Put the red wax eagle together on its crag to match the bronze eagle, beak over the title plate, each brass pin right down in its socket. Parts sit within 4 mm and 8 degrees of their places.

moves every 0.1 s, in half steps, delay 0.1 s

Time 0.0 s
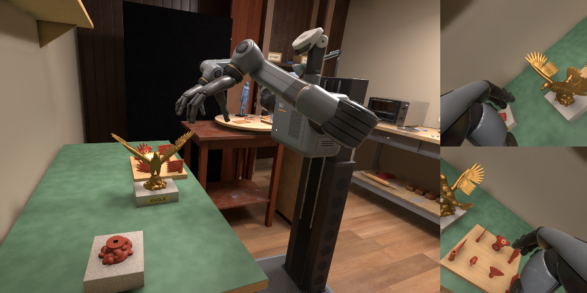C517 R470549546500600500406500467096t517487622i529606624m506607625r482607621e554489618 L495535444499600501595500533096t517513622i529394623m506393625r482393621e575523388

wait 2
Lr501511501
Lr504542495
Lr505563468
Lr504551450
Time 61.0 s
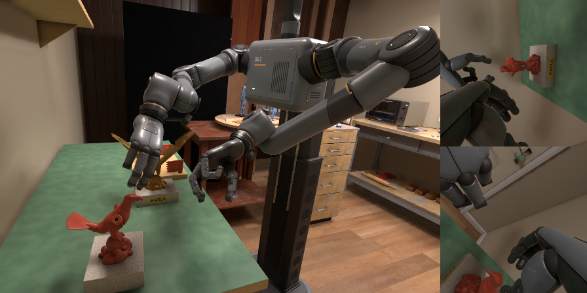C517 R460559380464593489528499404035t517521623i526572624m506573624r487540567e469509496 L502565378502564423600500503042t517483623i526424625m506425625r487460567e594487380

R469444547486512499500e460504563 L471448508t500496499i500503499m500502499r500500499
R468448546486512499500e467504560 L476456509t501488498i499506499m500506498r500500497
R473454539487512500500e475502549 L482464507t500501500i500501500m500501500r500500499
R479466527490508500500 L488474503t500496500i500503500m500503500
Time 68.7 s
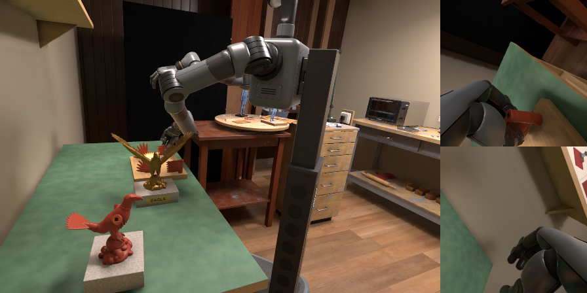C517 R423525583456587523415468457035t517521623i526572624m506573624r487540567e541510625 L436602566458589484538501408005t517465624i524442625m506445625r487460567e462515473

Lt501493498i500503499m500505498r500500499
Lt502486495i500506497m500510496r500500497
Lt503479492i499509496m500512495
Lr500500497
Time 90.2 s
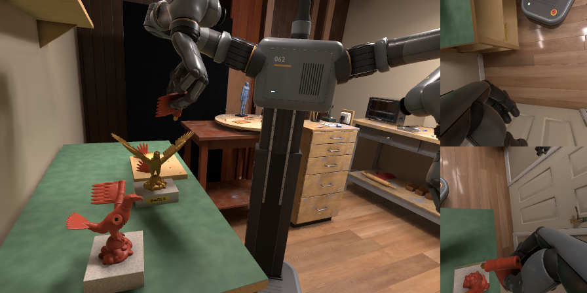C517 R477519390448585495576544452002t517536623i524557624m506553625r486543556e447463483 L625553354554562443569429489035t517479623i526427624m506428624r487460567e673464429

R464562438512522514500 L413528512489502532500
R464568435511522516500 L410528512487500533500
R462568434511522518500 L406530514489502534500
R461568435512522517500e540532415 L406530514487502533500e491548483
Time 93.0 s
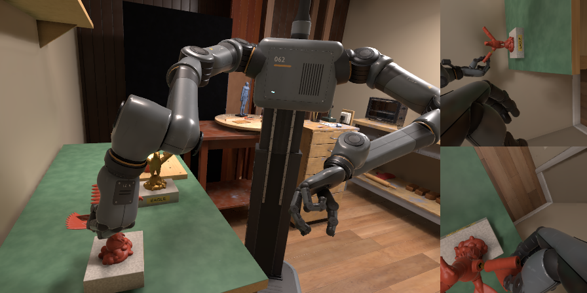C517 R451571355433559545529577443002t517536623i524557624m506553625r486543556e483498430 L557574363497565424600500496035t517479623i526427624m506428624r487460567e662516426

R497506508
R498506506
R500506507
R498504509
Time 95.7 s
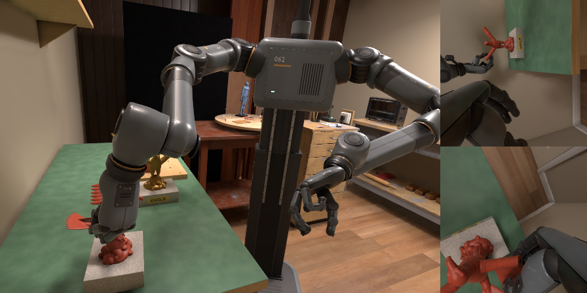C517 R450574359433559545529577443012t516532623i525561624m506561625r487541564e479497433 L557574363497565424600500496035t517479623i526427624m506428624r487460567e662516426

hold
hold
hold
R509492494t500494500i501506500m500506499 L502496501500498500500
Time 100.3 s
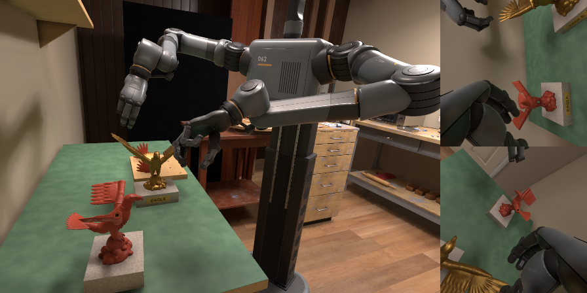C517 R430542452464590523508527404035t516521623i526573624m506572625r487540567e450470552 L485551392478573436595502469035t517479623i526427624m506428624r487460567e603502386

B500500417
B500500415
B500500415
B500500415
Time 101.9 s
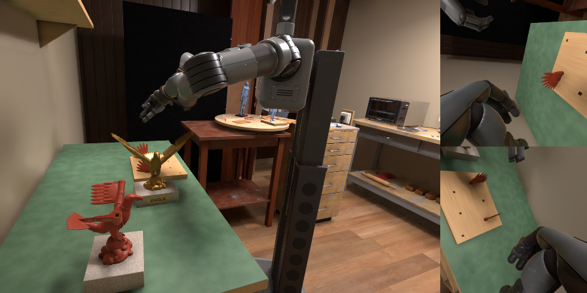C517 R444542593497590543426527438035t516521623i526573624m506572625r487540567e536470635 L426551513435573481530501404035t517479623i526427624m506428624r487460567e490502414

R500500497 B500500456
B500500461
B500500466
L500500497 B500500472
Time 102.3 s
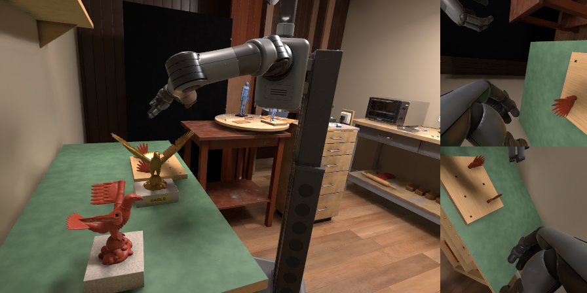C517 R457542610503590543418527449035t516521623i526573624m506572625r487540567e554470638 L428551533433573490516501401035t517479623i526427624m506428624r487460567e477502426

B500500479
R500498497 B500500485
R498498496 L500500497 B500500490
hold
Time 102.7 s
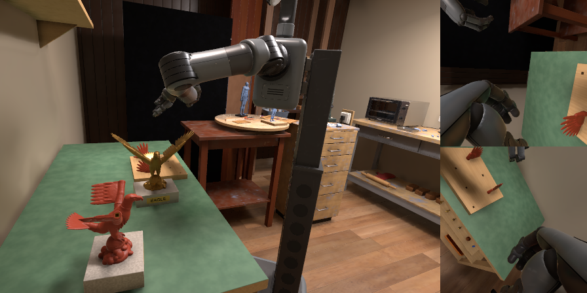C517 R464542618506590542415527455035t516521623i526573624m506572625r487540567e563470639 L430551543432573495509501400035t517479623i526427624m506428624r487460567e472502433

hold
hold
L494510501501498498500 B500500500
L489522504500494497500
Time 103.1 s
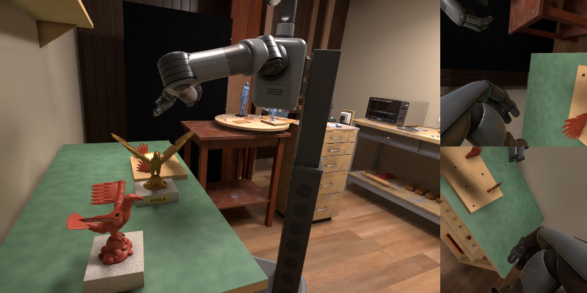C517 R465542618507590542414527456035t516521623i526573624m506572625r487540567e564471640 L430551544432573496508502400035t517479623i526427624m506428624r487460567e471502434

L482534507501490496500
L475548506501486496500
L467562507502482494500
L462572511502480491500
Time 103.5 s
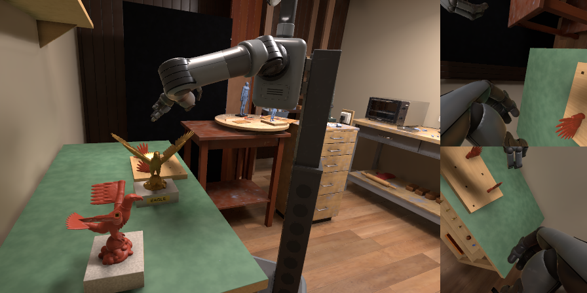C517 R465542618507590542414527456035t516521623i526573624m506572625r487540567e564471640 L426558545435575491515502401035t517479623i526427624m506428624r487460567e471507438

L460574513502480491500
L463572512502480491500e502534544
L468564509502484494500
L474550508502486494500
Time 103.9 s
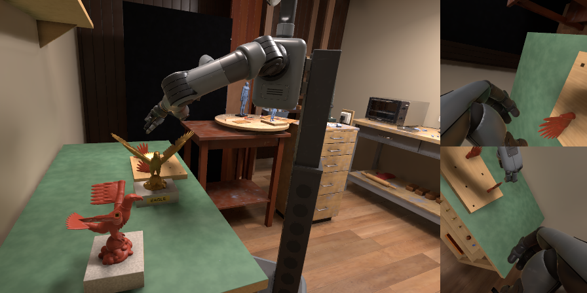C517 R465542618507590542414527456035t516521623i526573624m506572625r487540567e564471640 L418575547443580482531501405035t517479623i526427624m506428624r487460567e471516447

L482534504501490496500
L488520503501494498500
L494510501
hold
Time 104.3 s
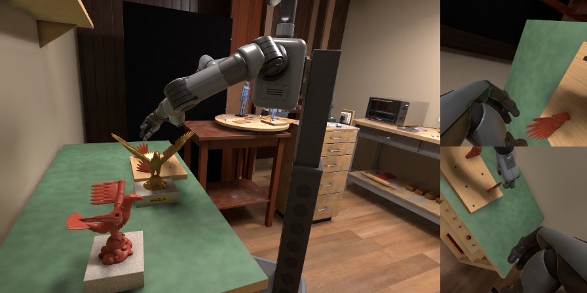C517 R465542618507590542414527456035t516521623i526573624m506572625r487540567e564471640 L413583548447582478538500408035t517479623i526427624m506428624r487460567e472520453

hold
hold
L500500500
L500506500t500495500i500504500m500505500
L500514500
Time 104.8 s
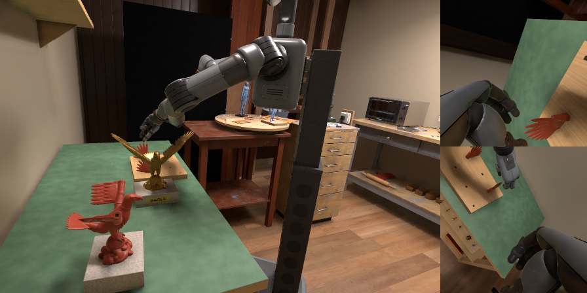C517 R465542618507590542414527456035t516521623i526573624m506572625r487540567e564471640 L413584548447582479538501408035t517479623i526428624m506428624r487460567e472520453

L500526500i500504500m500505500
L500538500501500498500t500496500i500504500m500505500
L500544500i500504500m500505500
L500542500t500497500i500504500m500505500
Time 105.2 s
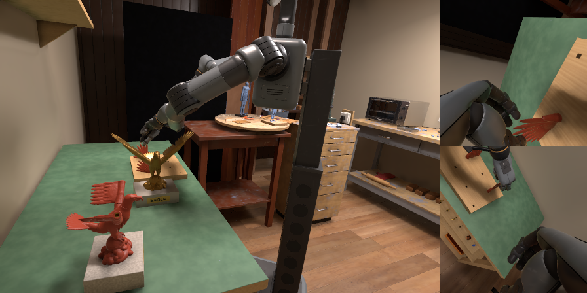C517 R465542618507590542414527456035t516521623i526573624m506572625r487540567e564471640 L413591548447582479538501408023t517473623i525433624m506435624r487460567e474523454

L502536501t500497500i500504500m500505500
L500526500t500496500i500504500m500505500
L501516498t500496500i500504500m500505500
L501506498t500496500i500505500m500505500
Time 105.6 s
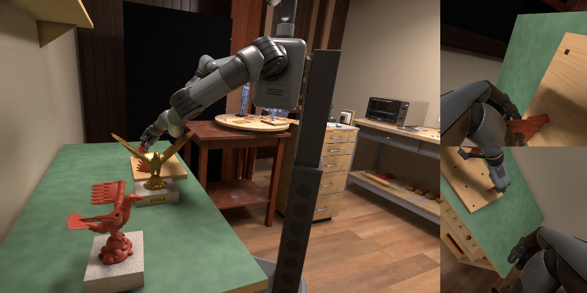C517 R465542618507590542414527456035t516521623i526573624m506572625r487540567e564471640 L413598549447582479538501408013t517469623i525438625m506441625r487460567e476527457

Lt500496500i500505500m500505500
Lt500496500i500505500m500505500
Lt500496500i500505500m500504500
Lt500496500i500505500m500501500
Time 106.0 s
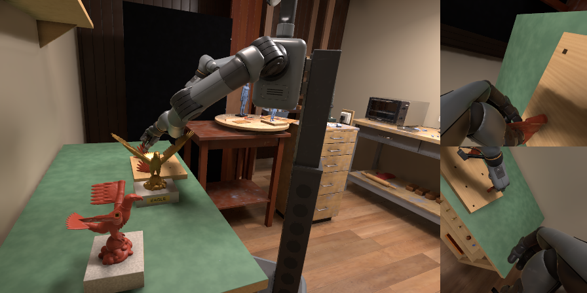C517 R465542618507590542414527456035t516521623i526573624m506572625r487540567e564471640 L413598549447582479538501408003t517465624i524444625m506447625r487460567e476528457

Lt500497499i500501499m500502499
Lt501489496i500504498m500506497r500500498
Lt502482493i499508496m500510495r500500497
Lt502481492i499510496m500510494r500500497
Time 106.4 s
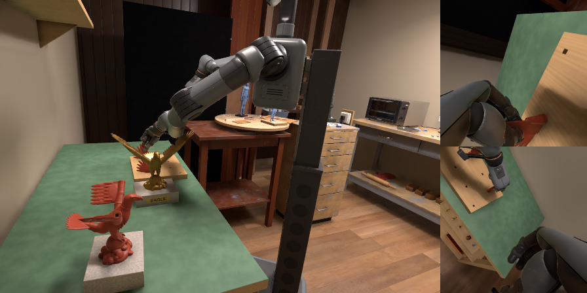C517 R465542618507590542414527456035t516521623i526573624m506572625r487540567e564471640 L413598548447582479538501408000t517462623i524445624m506448625r487460566e476528457

Li499511496m500510495r500500497
Lm500510495r500500497
Lr500500497
L500494500r500500497
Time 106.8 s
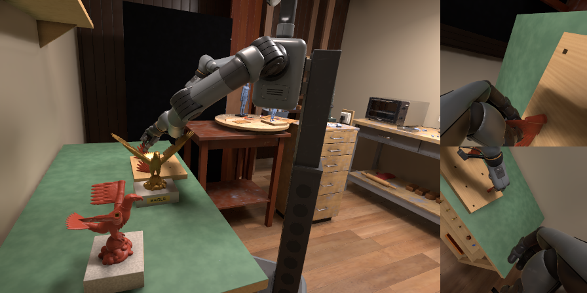C517 R465542618507590542414527456035t516521623i526573624m506572625r487540567e564471640 L413598549447582479538501408000t517462623i524446624m506449624r487460562e476528457

L498482499e492486494
L498466499r500499497e487478490
L501454498e488474483
L508446496496504499500e483468482
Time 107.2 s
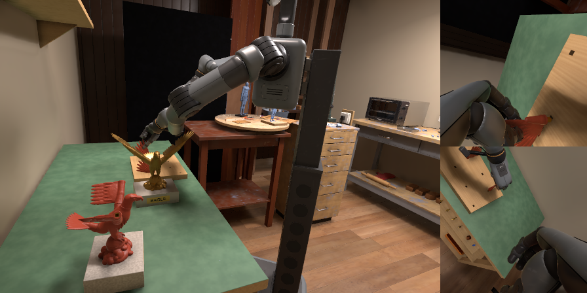C517 R465542618507590542414527456035t516521623i526573624m506572625r487540567e564471640 L413593548447582479538501408000t517462623i524446625m506449624r487459558e475525456

L517436491488508499500r500499499e480456477
L526426485481512498500e477444475
L533418480477514497500e474436478
L535410477475516496500
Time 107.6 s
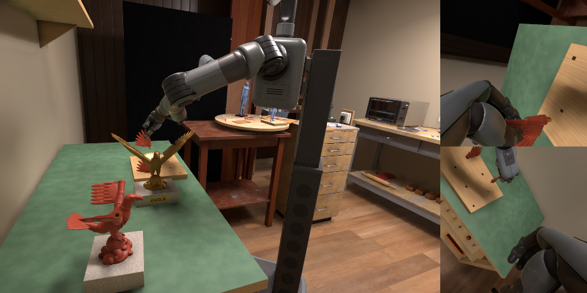C517 R465542618507590542414527456035t516521623i526573624m506572625r487540567e564470640 L417578546446580475532492405000t517462623i524446625m506449624r487458557e471516451

L537408478474516495500
L537410478472516497500
L537410478474516498500
L533416480477514497500
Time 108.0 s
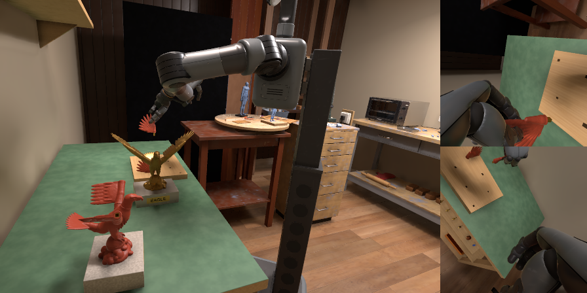C517 R465542618507590542414527456035t516521623i526573624m506572625r487540567e564471640 L425558540443575467519473406000t517462623i524446625m506449624r487458557e466501446

L528428483478512496500e492444497
L522446487482508497500e494454501
L516464492488506499500
L508478496494504498500
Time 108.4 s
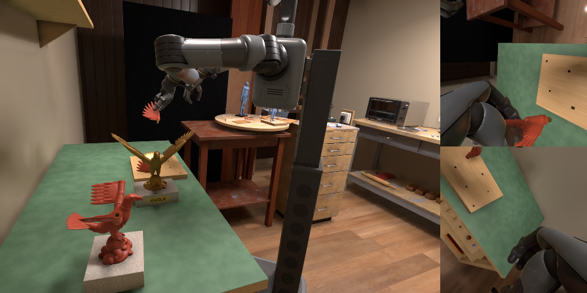C517 R465542618507590542414527456035t516521623i526573624m506572625r487540567e564471640 L431544537441571462511460409000t517462623i524446625m506449624r487458557e465490444

hold
hold
hold
B500500503
B500500513
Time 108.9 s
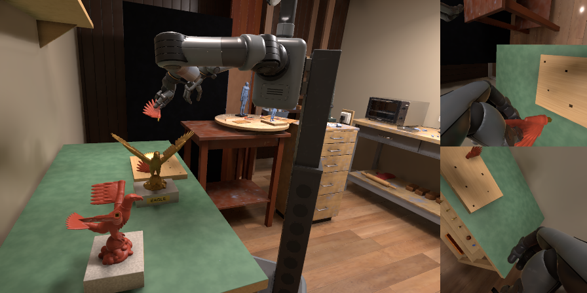C517 R465542618507590542414527456035t516521623i526573624m506572625r487540567e564470640 L431542536441571461509458410000t517462623i524446625m506449624r487458557e465488444

L501500498 B500500529
R498500496 L499500494 B500500544
Lt501483493r500499499 B500500555
R498498493 B500500563
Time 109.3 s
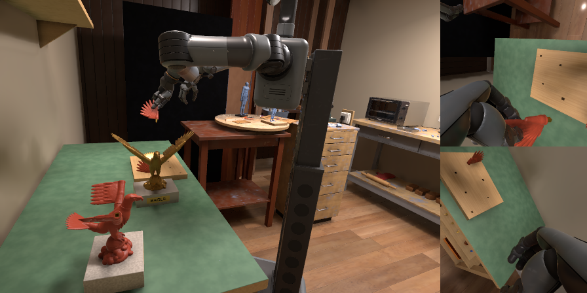C517 R457542610503591542418527449035t516521623i526573624m506572625r487540567e554471639 L430542526444571457516458411000t517462623i524446625m506449624r487458557e470488436

R498498496 L500500497 B500500569
L501500498 B500500573
B500500572
B500500569
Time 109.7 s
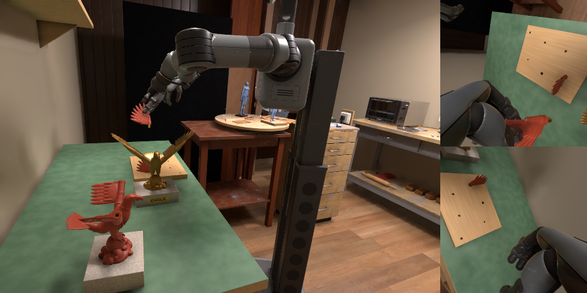C517 R438542584495590542430527434035t516521623i526573624m506572625r487540567e528471632 L430542495454571446534458416000t517462623i524446625m506449624r486457556e487488417

B500500563
B500500555
L500498503 B500500543
R502500504 B500500529
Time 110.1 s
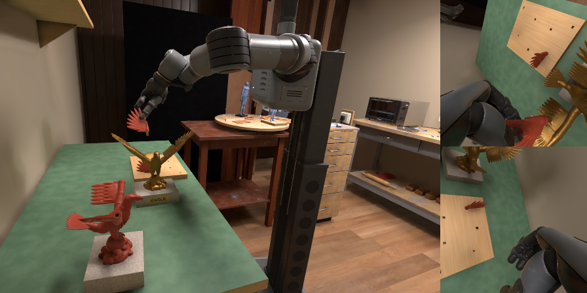C517 R426542556487590541444527421035t516521623i526573624m506572625r487540567e505471621 L435543467466571439550459424000t517462623i524446625m506449624r486457556e507488402

L501498506 B500500513
R502500507 L500498507
hold
hold
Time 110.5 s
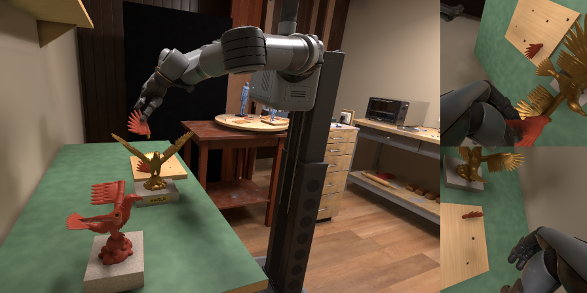C517 R424542548484590540449527418035t516521623i526573624m506572625r487540567e499471617 L438542460469571437554459427000t517462623i524446625m506449624r486457556e513488398

hold
hold
hold
hold
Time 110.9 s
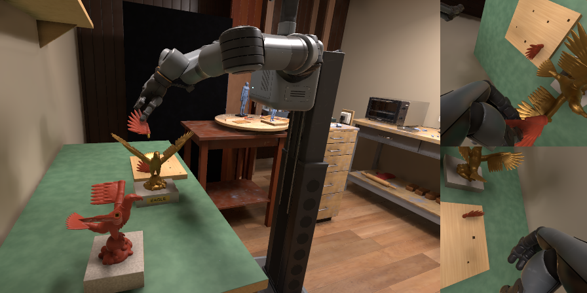C517 R424542549484590540449527419035t516521623i526573624m506572625r487540567e499470617 L437542461469571437554458427000t517462623i524446625m506449624r486457556e513488399

L502500501
hold
hold
R502504494500498500500 L500500493498502499500
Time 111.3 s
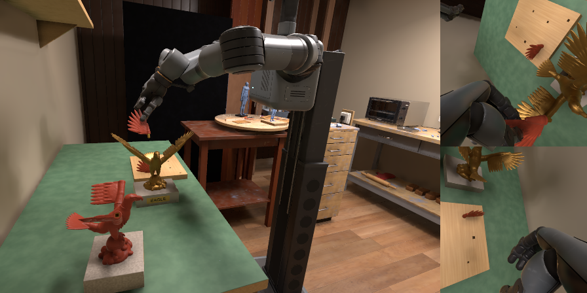C517 R424542549484590540449527419035t516521623i526573624m506572625r487540567e499470617 L437542461469571437554458427000t517462623i524446625m506449624r486457556e513488399

R504510485498494499500 L499504484497504498500
R507518475494488498500 L499508472496506495500
R509526464492484497500 L500510457493508492500
R512534451490478497500 L499512442490512490500
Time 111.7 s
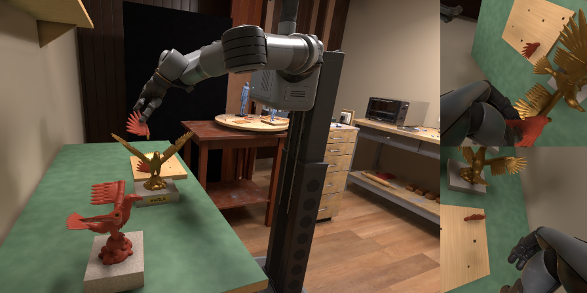C517 R425544545483591537453526416035t516521623i526573624m506572625r487540567e498472617 L437543458469571436551456426000t517462623i524446625m506449624r486457556e514487397

R515542441488474496500 L500518427488516489500
R516548436486472495500 L499520419487518488500
R514548435486470495500 L498520416485518486500
R514548435486470495500 L498520416486518485500
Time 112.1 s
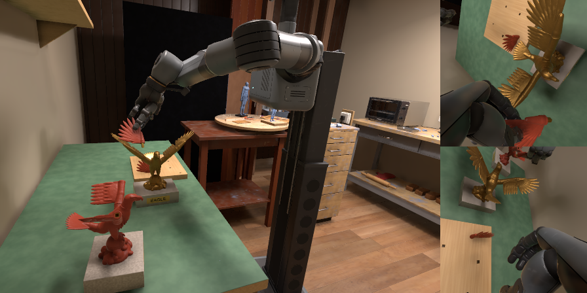C517 R428553533480595526471519406035t516521623i526573624m506572625r487540567e493477613 L437547442467567434538445425000t517462623i524446625m506449624r486457556e520485392

R514548435484470495500 L498520416486518485500
R514548438484470495500e469528471 L499520419487516488500e522486487
R514546438486470495500e468528466 L500518420487516488500e517486491
R514540442488474496500e471530465 L500516430488514489500
